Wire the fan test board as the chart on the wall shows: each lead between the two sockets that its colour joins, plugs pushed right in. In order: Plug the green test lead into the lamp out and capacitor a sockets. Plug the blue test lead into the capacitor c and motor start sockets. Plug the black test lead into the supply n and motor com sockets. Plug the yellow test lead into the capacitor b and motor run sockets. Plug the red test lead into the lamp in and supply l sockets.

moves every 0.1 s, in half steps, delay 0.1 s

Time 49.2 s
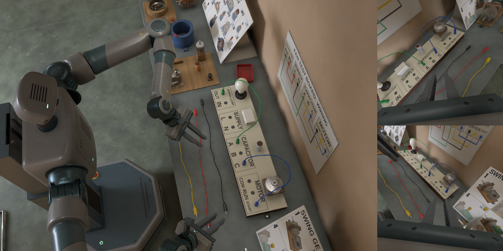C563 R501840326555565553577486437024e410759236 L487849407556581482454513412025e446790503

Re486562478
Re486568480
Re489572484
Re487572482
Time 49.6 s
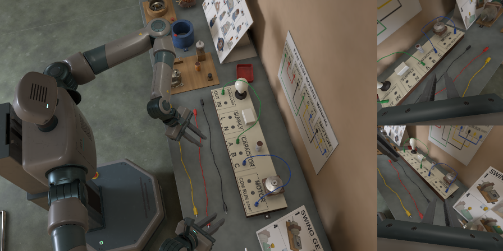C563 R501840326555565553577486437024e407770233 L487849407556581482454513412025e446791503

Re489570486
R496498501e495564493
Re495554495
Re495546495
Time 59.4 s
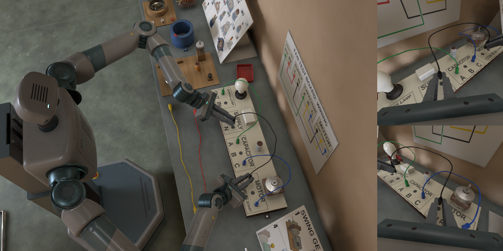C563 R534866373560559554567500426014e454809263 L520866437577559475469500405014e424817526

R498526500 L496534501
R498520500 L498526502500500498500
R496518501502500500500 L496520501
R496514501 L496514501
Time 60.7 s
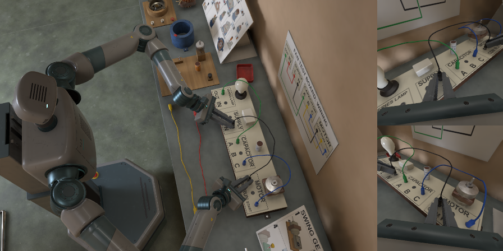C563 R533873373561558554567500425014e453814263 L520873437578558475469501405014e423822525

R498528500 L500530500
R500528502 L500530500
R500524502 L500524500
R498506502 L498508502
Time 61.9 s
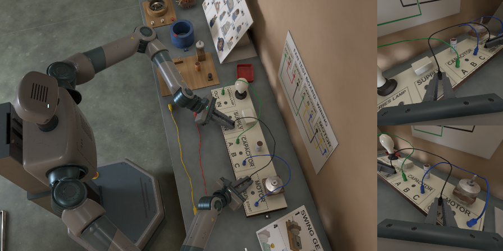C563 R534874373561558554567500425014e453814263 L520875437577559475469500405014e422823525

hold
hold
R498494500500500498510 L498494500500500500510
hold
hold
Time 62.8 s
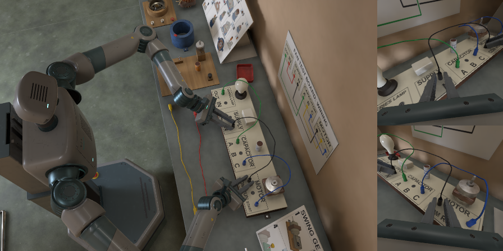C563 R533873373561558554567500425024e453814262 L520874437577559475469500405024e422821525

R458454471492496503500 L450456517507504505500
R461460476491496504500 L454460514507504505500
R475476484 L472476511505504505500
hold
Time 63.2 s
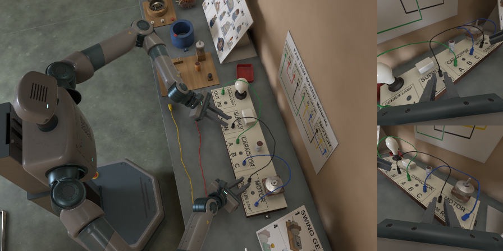C563 R527866368559561553568498426024e450807258 L512867439575561476467503406024e420815530

hold
R498498502500498500500 L498498500500500500500
hold
R498496500
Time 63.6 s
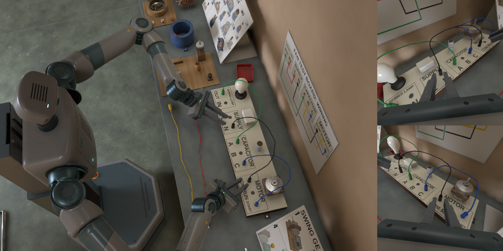C563 R527866368559562553568498427024e450807258 L512867440574562476466503406024e420815530

hold
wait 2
L498500500
hold
L500500500
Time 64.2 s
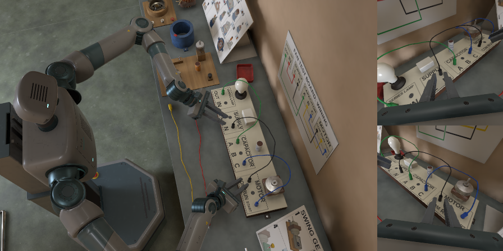C563 R527866368558562553568498427024e450807258 L512867440575562476467503406024e420815530

hold
hold
hold
R483492493488494502500 L479492508509506506500
R465486484477488506500e510452500 L460484517517512515500
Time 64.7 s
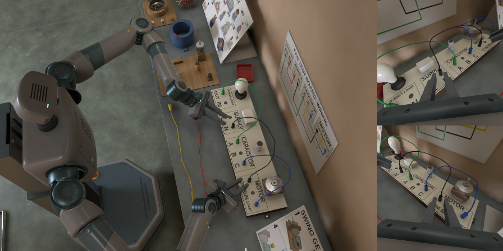C563 R527866368558562553568498427024e450806257 L512867440574562476466503406024e420814530

R454484480467482510500 L447482524524516522500
R449486478464480513503 L445486524529520527503e516408507
R449490478460478513500 L445490524532522529500
R451492478458478514500 L447490524532522531500
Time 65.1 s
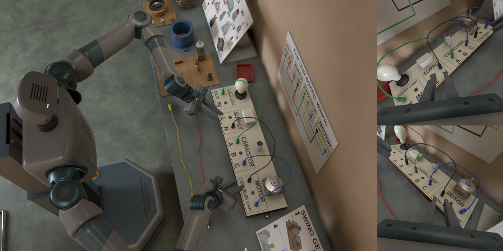C563 R520864364550574546576489436027e452796258 L504865443564574479456512411027e422800532

R449494478458478514500 L444490526532520531500
R449492478458478514500 L442490527532520531500
R449494477458478514500 L438492529532522531500
R449494478458478514500 L434494530532522531500
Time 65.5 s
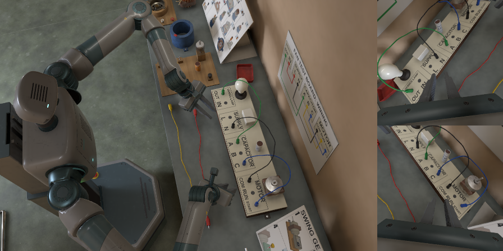C563 R511863360539587532584481450027e456789261 L495863448548587487443519420027e424788531

R449498478458478514500 L428498531532522531500
R450498480458478514500 L426500531532522529500
R451498478458478514500e537466550 L425500534532522529500
R451498478458478514500e538464554 L423500536532522529500
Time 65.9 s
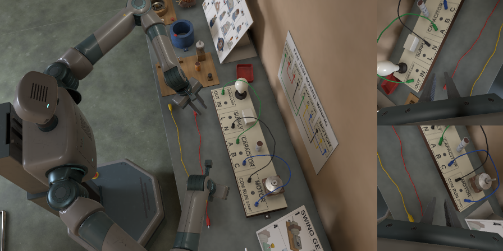C563 R503863357528595514592477467027e461783268 L483863453531595499430522433027e426781529

R451496478458478514500 L423500536532520531500
R451498478460478513500 L423500536532520531500e522466474
R451502478460478513500 L423498536534522531500
R453508478458478514500 L423496536533522529500
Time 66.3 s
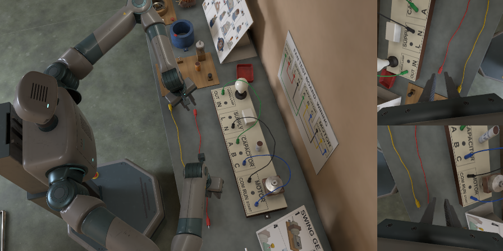C563 R495863353520598494597479485027e467778277 L470863460515598514418521446027e429775525

R451516478458478514500 L425498536532522529500
R451522478457478512500 L429500535532520529500
R451528478459478511500 L433510534532520531500
R451530478459480511500 L440520529532520529500
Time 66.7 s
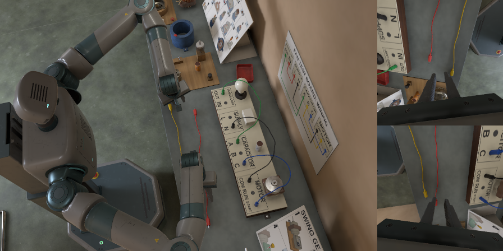C563 R487866349515595472599485503027e473777288 L458863466502595532409515461027e433773520

R453530478460480513500 L448534526532520529500
R456528479462480513500 L457544520529520527500
R462524482465482510500e525518575 L468546514527518524500
R467520486473486509500e519514564 L475540510522514519500e538530451
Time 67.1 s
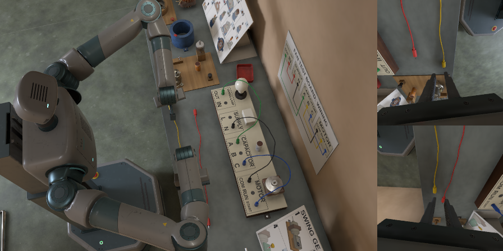C563 R479871346513587453598495517027e479780301 L449870470492587549403505475027e440777512

R478512492483490505500e512510545 L485526507514510512500
hold
hold
hold
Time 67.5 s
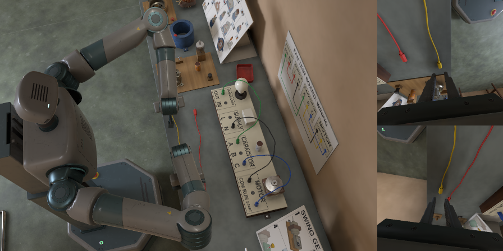C563 R476874344513582445597500523027e480781306 L447874471489582556402500480027e443780508

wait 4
R498498498
R498500498
hold
hold
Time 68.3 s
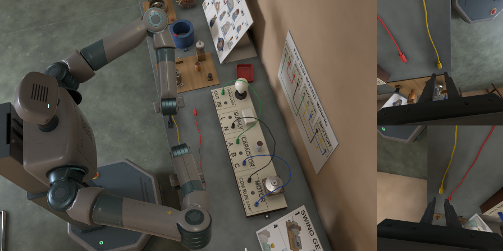C563 R476874344513582445597500523027e480781306 L447874471489582556402500480027e443780508

R498516500500502500495 L496516501500500500495
R498534500 L496534499
R498550500498502500500 L496550499500502500500
R498554500 L498554500
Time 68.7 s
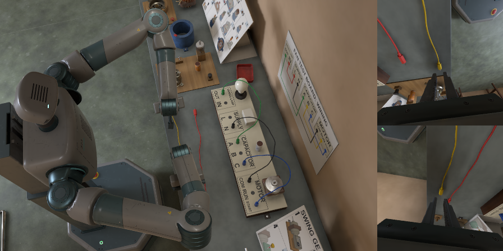C563 R476878344513582445598500522022e481785307 L447878471489582556402500480022e444783507

R498548500 L498548500
R498538498 L498536500
R498522500 L496520499
R498510500
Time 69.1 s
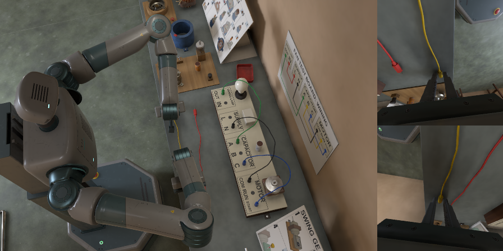C563 R476886344512582444598500522022e481790309 L447886471489582556402500481022e444789506

L498502500
R498500500500500500478 L498500500500502500478
hold
hold
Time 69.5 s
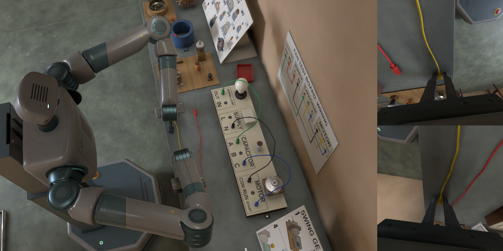C563 R476886344513582444598500522014e481791309 L447886471489582556402500481014e444789506

hold
hold
hold
R500480500508500501500 L504480497493498497500
R504460501516502501500 L507460495485498495500
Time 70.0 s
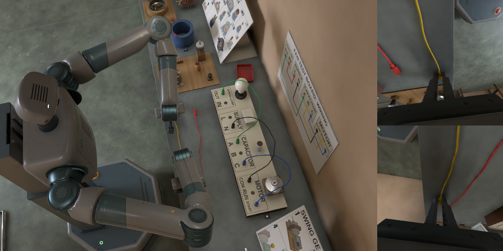C563 R476886344513582444598500522014e481790308 L447886471490582556402500482014e444788507

R514440501529504501500 L517440493476496490500
R521434502535506500500 L525434492469492485500e447446570
R529436505540508499500 L535436492464490482500e438450576
R538442508542512497500 L543442492462488480500e432460577
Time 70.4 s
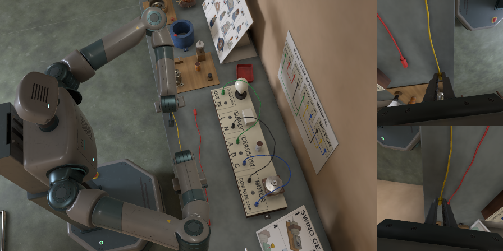C563 R479877344511590458598497519014e476782293 L450877470493590543402503478014e436780517

R544446508544512496500 L550446493460488479500e425472580
R546448508546514494500 L552448495459488477500
R546446508546512494500 L552446495459488475500
R546446510546514494500 L552446495461486474500
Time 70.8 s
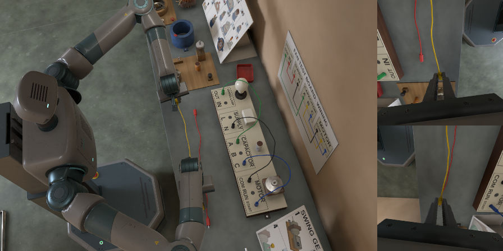C563 R486869346511597478599492512014e469779279 L458869469501597524405508471014e427776527

R546446510546514496500 L552446493461486476500
R549448512546514496500 L555446492462484478500
R551452513544516496500 L557452490462484478500
R553458515542520499500 L563458487462480480500
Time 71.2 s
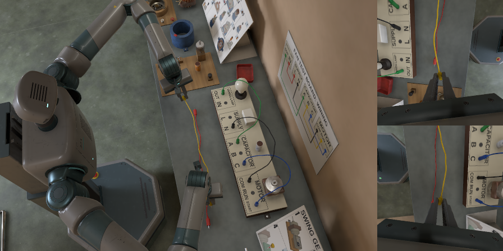C563 R495859348513599507599487499014e456779262 L468859467515599499410513459014e412776540

R558466516541524501500 L568468484462476482500
R560472520541526501500e478512478 L572474481463474486500e484520513
R563478521539528503500 L576478480463472488500e491518508
R565480523539528503500 L577478478463472488500
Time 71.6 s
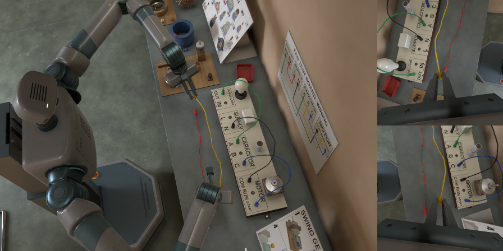C563 R505853350515594529598490482014e452781257 L480853464525595480418510444014e408779542

R565480523537530504500 L577480478463470488500
R565480521537530504500 L577480476463470488500
R563480521535530504500 L576480472465470488500
R560482520533528504500 L575482462468472489500
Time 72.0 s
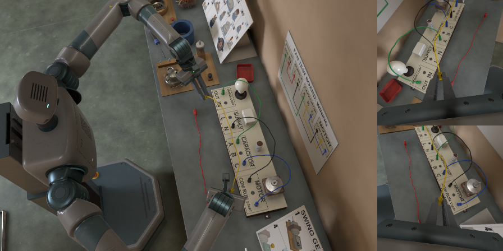C563 R517850354519587546593499464014e451785256 L494850460535587466429501429014e409784542

R554484519529528503500 L573484444472472491500
R549490516523528502500 L572488426478472492500e558516461
R543492515516528501500 L568492405483472493500e577512444
R537496514513528502500 L566496391487472494500e589508429
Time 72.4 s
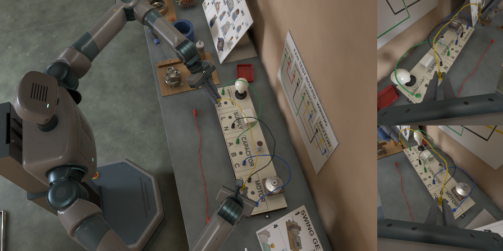C563 R527848357526579556586508449014e452787257 L507848450546579459442492419014e418787536

R535496512510528500500 L562498381489472496500
R532498511510526500500e512500512 L562498379491474495500
R530502511509526496500e512498512 L560502380493474493500
R528512509509524492500 L555512385494476491500
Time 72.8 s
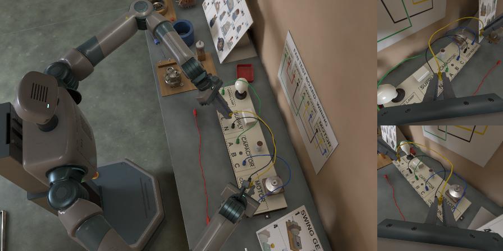C563 R533848359535575556576512437014e453787258 L518848430554576463455488411014e433789522

R519528507508522486500 L546526392497478482500
R513542506508520478500 L536540402502480475500
R505556503507514472500 L523556421505484469500
R497562505509510468500 L512566441506488466500
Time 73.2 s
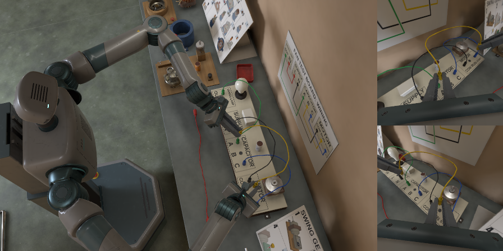C563 R537854360548569554568509427014e452792258 L526853412565570469466490406014e444800506

R492562503507506470500 L502564463507494470500e507590458
R490552502506504475500 L495554481506496475500e497574474
R494532501 L495534493
L494516499501500492500
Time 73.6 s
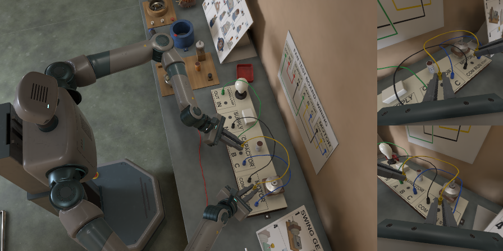C563 R536864360560559554566501425014e449803256 L527864405577559474469499405014e444813500

R498502500
hold
hold
L498498500
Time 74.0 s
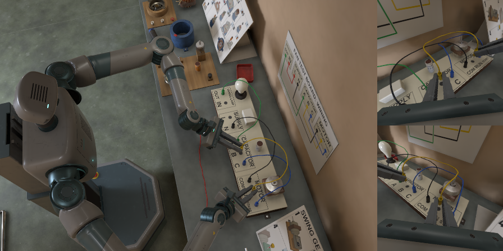C563 R536865360561557554566500425014e448804256 L527865405578557474469500405014e444814501

hold
hold
R496510503 L498510502
R496522503500498498500 L500522502
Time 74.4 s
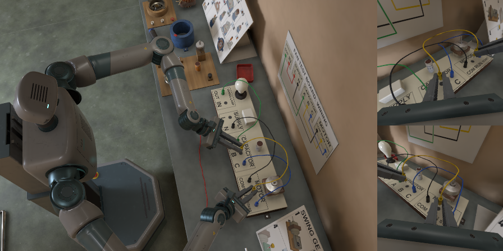C563 R536865360561557554566500425014e448804256 L527865405578557474469500405014e444815500

R496528503 L500528502
R498522502 L498524500
R496516503 L496518501
R496512503 L496514501
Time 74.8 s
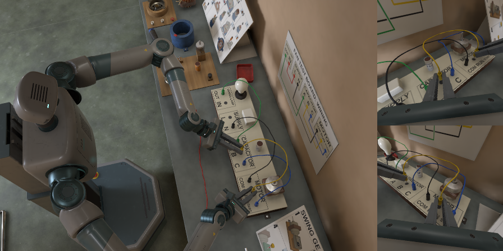C563 R536870360561557555567500426014e448807256 L527870405578557474469500405014e443818500

R496512501 L498512502
R498514500 L498512502
hold
hold
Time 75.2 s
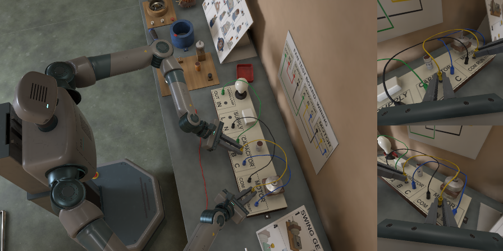C563 R536871360562556555567499426014e448809256 L527872405578557474469500405014e443820500

L500506500
hold
hold
R498512502 L500512500
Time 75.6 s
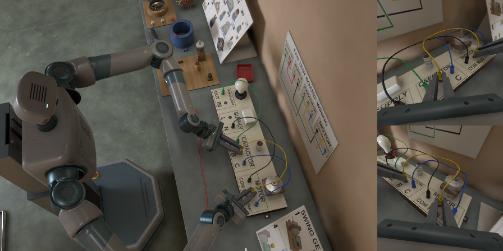C563 R536872360562556555567499426014e448809256 L527872405578557474469500405014e443820500

R498518502 L500518500
R498524502 L500524500e501510492
R499530504 L500530500
hold
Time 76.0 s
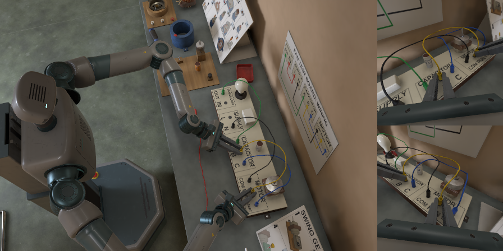C563 R536873360562555555567499426014e448810257 L527873405579556474469500405014e442821499

hold
R498508502 L500508502
R498498502 L500498500
R498496502 L500496500
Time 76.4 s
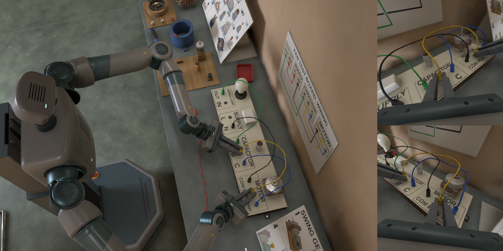C563 R536874360562556555567499426014e448810257 L527874405579556474469500405014e442821499

hold
hold
hold
R498494502500500500510 L500496502500500500510
hold
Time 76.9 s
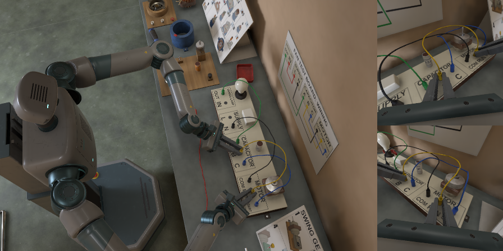C563 R536874360561557555567500426014e448810257 L527874405578557474469500405014e443820499

hold
hold
R491492497 L490488502
R482478489 L477476508
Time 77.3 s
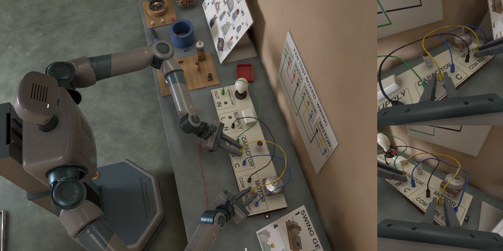C563 R536874360561557555567500426024e448809257 L527874405578558474469500405024e443820500

R472464479498498500500 L464462514502502502500
R465456472494496501500 L455456520507504505500
R467462475492496501500 L459462519507504505500
R477476486 L474476513
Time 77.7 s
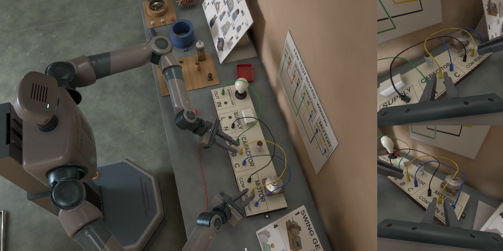C563 R531868356560559554568498427024e444804252 L521867407576559475467502406024e442815504

hold
hold
hold
hold
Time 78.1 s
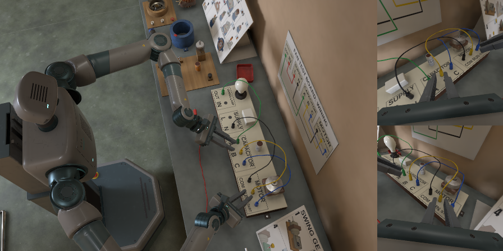C563 R530867355560560554568498427024e444803251 L520866408576560475467502406024e442814505

hold
hold
hold
R498496502
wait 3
R485490495491496504500e506472501 L484492513509506506500e506460509
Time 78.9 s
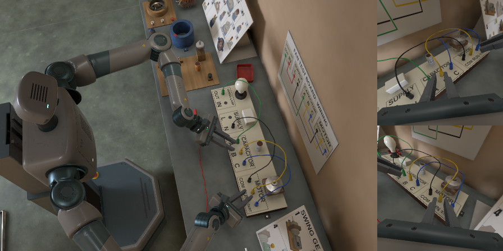C563 R530866355560560554568498427024e444803251 L520866408576560475467502406024e442814505

R473484486481490507500 L472486525517512515500e507434515
R464480482472486511500 L465482535526518520500e509414515
R460488481466484512503 L464488539529520523503e508410511
R460490483462482515500 L466492538531522525500
